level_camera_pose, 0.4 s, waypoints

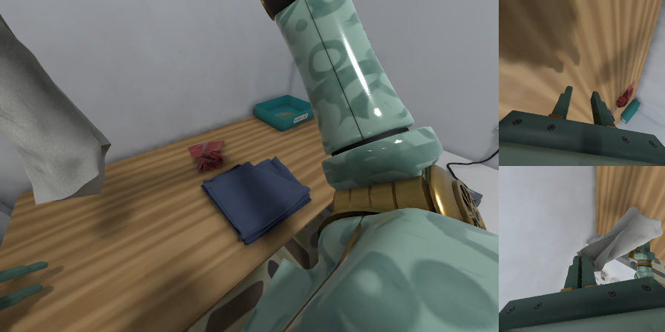R -268 -77 241, -69 61 38, 46 78 -42, 3. L -449 407 102, 16 76 64, 10 -65 75, 35. Base. Head -52 42. Camera 1259, 0 67 74, 100 0 0
R433481310431561538546578458003 L388602275516576564510435575035 B500500500 E500500

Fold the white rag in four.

R433481311431561538546578458006 L388602276516576563510435575035 B500499500
